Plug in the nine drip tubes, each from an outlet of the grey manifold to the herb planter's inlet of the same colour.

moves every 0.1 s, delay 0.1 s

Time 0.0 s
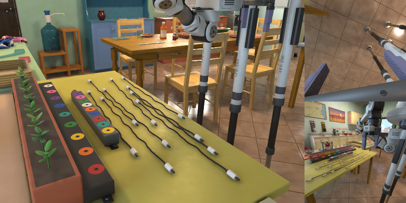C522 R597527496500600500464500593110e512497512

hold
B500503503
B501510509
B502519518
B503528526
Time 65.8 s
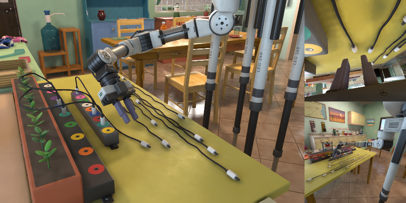C522 R488592431551569449572499570023e490548546

hold
R500500500
hold
R502501498
R506506494499500499500
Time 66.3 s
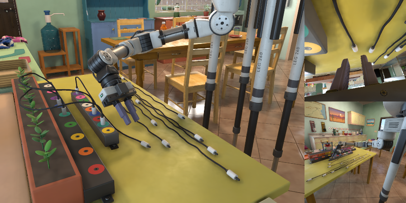C522 R488592430550569448572500570023e490548546

R511512488498500498500
R516519482497500497500
R518522480496500497500
R516522483497500497500
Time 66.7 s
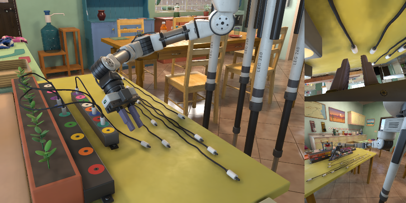C522 R494598425553566446572500570023e492555542

R511518488e504509491
R507512493
R503507496
hold
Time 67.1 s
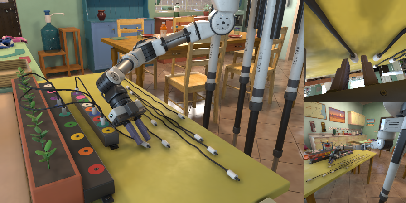C522 R498604420554564445572499570023e493558539

R500501500
R500500500500500500477
hold
hold
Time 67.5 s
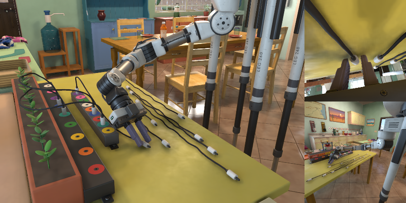C522 R498605420554564445572499570017e493558539

hold
hold
hold
R498491503
R495480507
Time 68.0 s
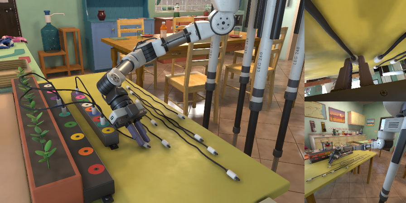C522 R498605420554564445572499570014e493557539

R488465514500500501500
R484453520501499502500e490472516
R479446527503497506500e488460517
R476446531505495510500
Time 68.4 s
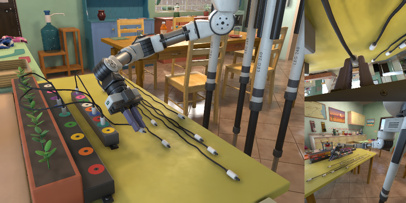C522 R493589427553566446571501570014e489546546

R474451534508494515500
R472456536510493519500
R470461538510492521500e497448513
R468465541510491522500e501450515
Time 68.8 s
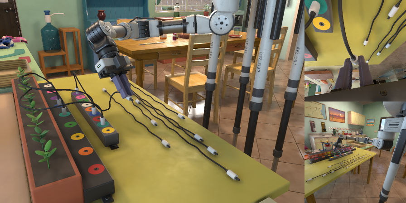C522 R481568441539582458563509577014e487526552

R466470543511491522500e504454515
R465474544511492522500
R463479545511492522500
R462483546511492522500e509472520
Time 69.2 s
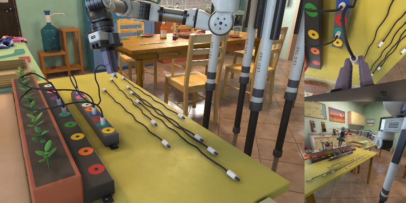C522 R466556459514596475549515586014e490509560

R460488547511492522500e511473522
R458492546511492522500e512476523
R456497544511492522500
R454504541511492522500
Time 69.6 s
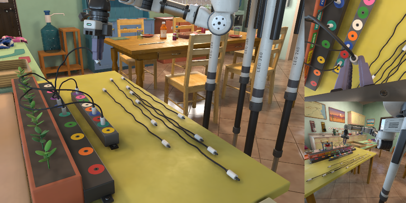C522 R449551479484598490533515593014e494500569

R453515535511492523500e506498515
R452525527510492523500e503502510
R453535517510492522500e498510502
R454543509509492520500e493519494
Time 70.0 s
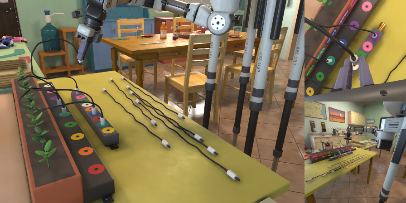C522 R428559492453588501518509598014e495501573

R456548504508494517500e490525488
R458547502506495513500e489528485
R463541501503497508500e491527486
R470534501501499504500
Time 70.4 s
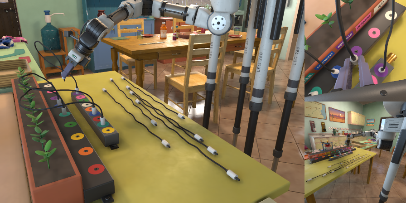C522 R410578495435576505508500600014e491512568

R480524500
R488515500499500501500
R495507499
hold
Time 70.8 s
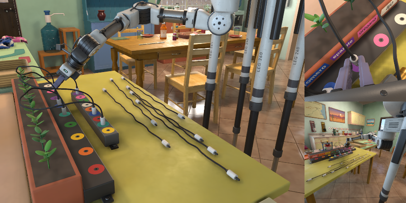C522 R402587495433574504507501600014e490518565

hold
hold
hold
R500504500
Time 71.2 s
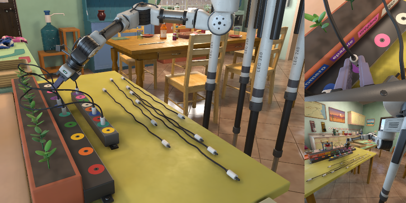C522 R402587495433574504507501600014e490518565

R500508500
R500510500
R500510500
R500509500
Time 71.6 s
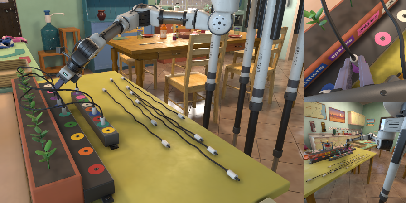C522 R402590495433574504507501600014e490520565

R500508500
R500509500e499502497
R500512500
R500516500
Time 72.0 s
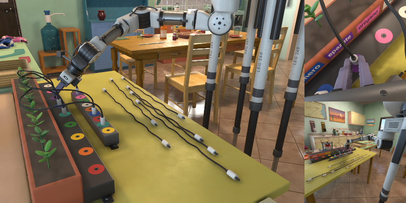C522 R402593495432573504507501600014e489521564

R499521500
R499522500
R499525500
R499526500
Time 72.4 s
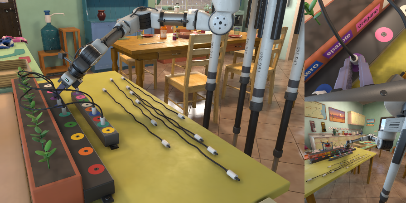C522 R402595495430572504507501600014e489524564

R499524500
hold
R499520500
R499510500e499498498
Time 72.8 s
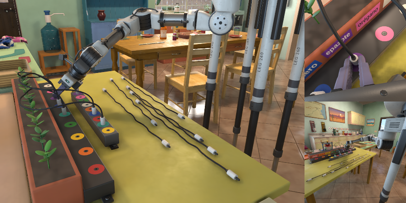C522 R402595495430571504507501600014e489524564

R500499500e499493498
R500497500
hold
hold
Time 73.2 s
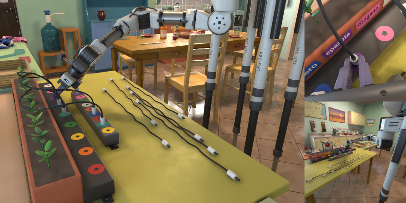C522 R402595495433574504507501600014e489522564

R501499500
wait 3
R501499500500500500510
R501499500500500500509
hold
hold
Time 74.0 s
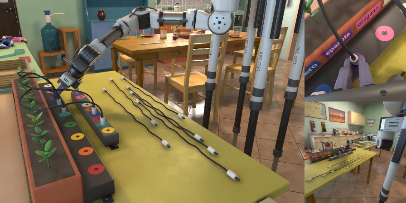C522 R402595495433574504507501600016e489522564

hold
hold
R502499500
R506494500
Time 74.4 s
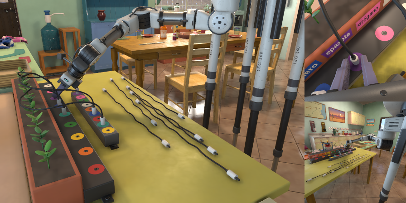C522 R403595495433574504507501600023e489522564

R513486499
R523475498500501499500
R531467497498502497500e506476514
R534464497494505492500e507474514
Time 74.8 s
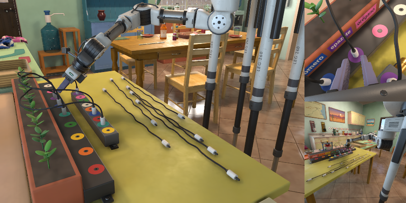C522 R411585494434575504509502600023e491515569

R536468496491508487500e507480513
R540478492487510481500e505491511
R544490489485512478500e503501509
R545498487484514476500e502510509
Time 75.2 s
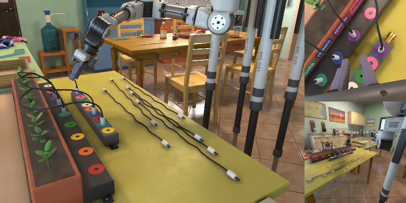C522 R428575491454589498524515596023e493511574

R546503485483514475500e502517510
R546506485482514475500e503520512
R546508485483514475500e504523513
R546509485483514475500e504530513
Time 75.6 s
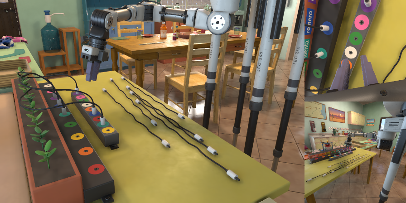C522 R447577486485597482550523584023e494518579

R546511484483514475500e507532516
R545511484482514475500
R545512485483514475500
R544512485483514476500
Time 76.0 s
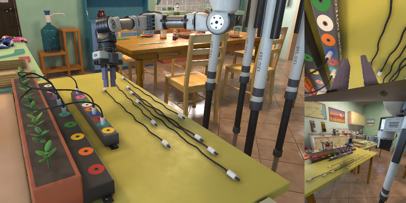C522 R467581479514590458573519565023e498533586

R545513485483514476500
R547515485484514477500e524547517
R547516484486512479500e526543515
R546516484489508485500e523536510
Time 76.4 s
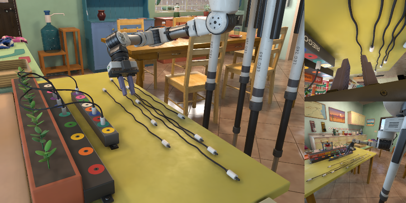C522 R486587473530570435589504546023e508553593

R540514486493505491500
R529510491
R517506495
hold
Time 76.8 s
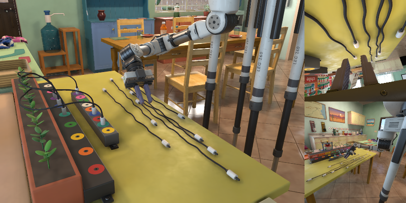C522 R499591469532564430591500542023e513560595

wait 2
R500500500
hold
R502504495
R505509490
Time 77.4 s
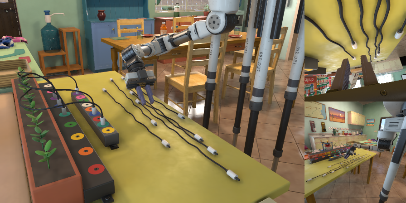C522 R500591468532564430591500542023e513560594

R508517483
R510522478
R509523478
R507520483e496508487
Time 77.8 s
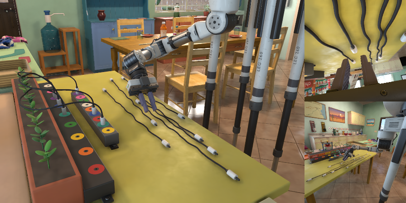C522 R503599461533564430591500542023e511565588

R505515490e497504492
R503510495
R501505498
hold
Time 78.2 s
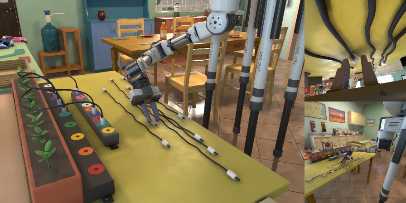C522 R505605457532564430591500542023e510566586

hold
R500500500500500500477
hold
hold
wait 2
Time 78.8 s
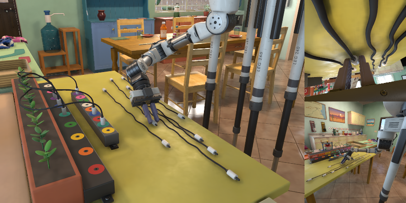C522 R505605457532564430591500542014e510567586

hold
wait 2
R499492501
R496482502500499501500
R488471508502496505500
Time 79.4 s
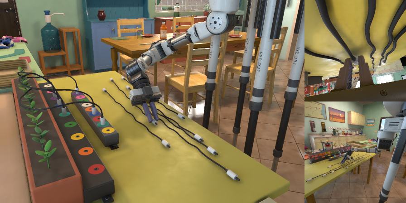C522 R505601457532564430591500542013e510565586

R478464514504493510500
R471466519507488517500e480457500
R468474520509483522500e480455498
R466482521510481525500e483456496
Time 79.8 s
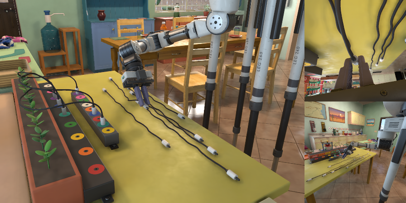C522 R493588464527576441580516557013e502549586

R466487521511482525500
R466489521511482526500
R466492521510482526500
R465494521510482526500
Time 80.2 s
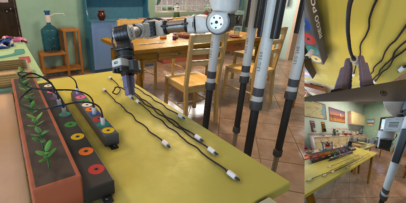C522 R479583473508591459552531579013e498534585

R465495521511482526500e498472501
R465496521511482526500e500471503
R465498521511482525500
R465499522510482525500
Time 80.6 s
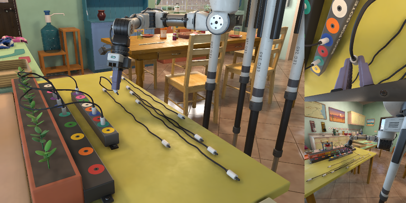C522 R464582482482594472516531594013e498523586

R464500521510481526500
R464501521511481526500e507485511
R463502520511482526500e507489511
R460503521509484524500e508495512
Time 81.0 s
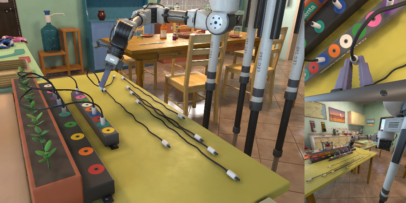C522 R448582490454585476480516597013e501518591

R458506521508486520500e507500510
R460507518505490514500e504503505
R465507513503495507500
R476506507
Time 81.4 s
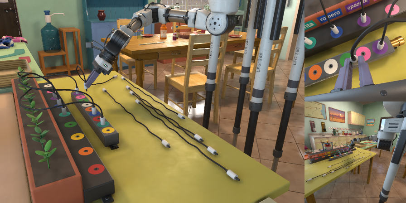C522 R431585498440576475463502593013e503519593

R486505502500500501500
R494503500
hold
hold
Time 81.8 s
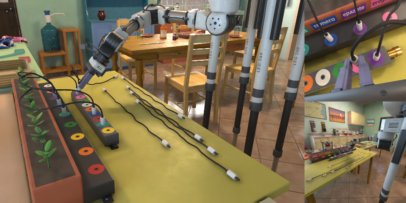C522 R427587498440576475463502593013e502520592

hold
hold
R500504500
R500508500
